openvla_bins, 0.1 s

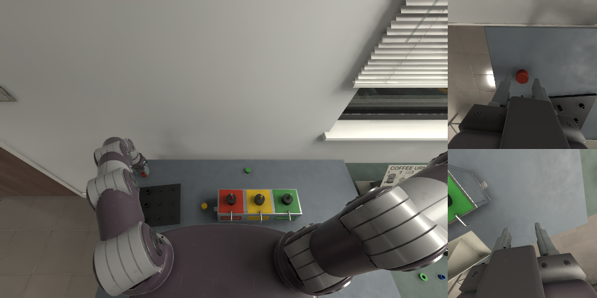R 438 296 708, 1 57 82, 96 23 -16, 52. L -434 120 1031, 0 58 81, 99 14 -10, 46. Base. Head 0 55. Camera 1734, 0 -57 -82

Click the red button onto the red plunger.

128 128 128 128 128 128 141 128 131 132 128 128 128 124 128 128 128 128 128
